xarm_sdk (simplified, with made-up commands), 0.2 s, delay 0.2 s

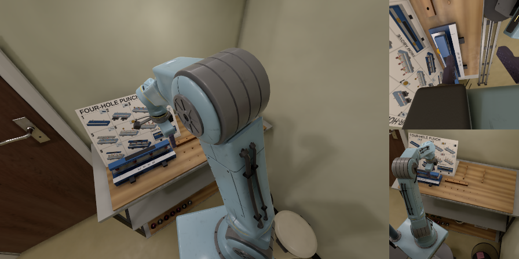R 445 206 211, 2 -8 -100, -94 -34 1, 72. Head -12 45. Camera 20 168 642, 69 -14 -71, -20 -98 0
arm.set_servo_cartesian([444.8, 205.6, 210.8, 179.7, -4.9, -70.0])
arm.set_gripper_position(847)
head.move(-11.7, 45.0)

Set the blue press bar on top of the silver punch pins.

finish()
